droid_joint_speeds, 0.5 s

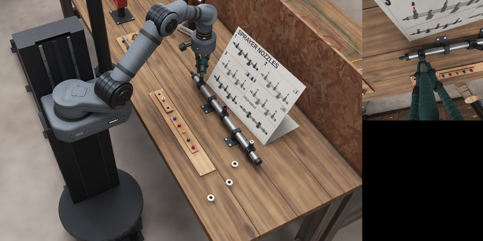R joints -56 -51 47 74 -19 69 -33, 16 559 129, 1 -1 -100, 85 52 0, 13. Torso joints 789. Base. Camera 1163 -137 1426, -56 29 -77, 46 89 0

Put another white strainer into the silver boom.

[0.01, -0.02, 0.04, 0.01, 0.02, -0.07, 0.03, 0.93, 0.000, 0.000, 0.000, 0.000]
